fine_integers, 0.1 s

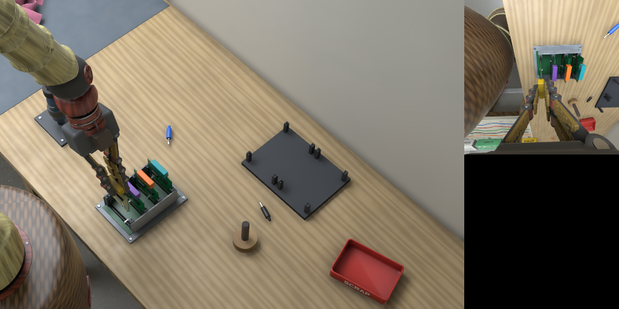R 276 167 152, 17 -24 -95, 81 58 0, 11. Camera 383 -668 1483, 9 55 -83, 99 -14 1
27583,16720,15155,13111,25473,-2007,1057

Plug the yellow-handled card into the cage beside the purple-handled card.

27554,16650,14305,13116,25480,-1957,0
